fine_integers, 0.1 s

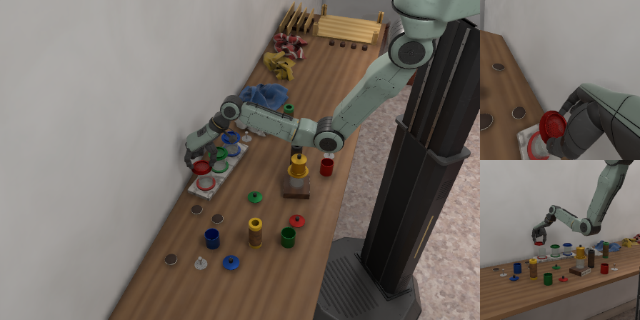R 620 -315 998, 1 0 -100, 97 -22 1, 34, tips 20 20 149, 20 93 150, 8 54 75, -13 51 67. Base. Camera 902 842 2180, -25 -67 -70, -93 38 -3
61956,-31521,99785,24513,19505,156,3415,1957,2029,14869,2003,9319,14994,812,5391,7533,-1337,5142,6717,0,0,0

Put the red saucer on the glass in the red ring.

60772,-32965,98517,24410,19669,135,1914,2074,3931,14568,2173,7384,14673,815,5311,7595,-1334,5102,6738,26,0,1
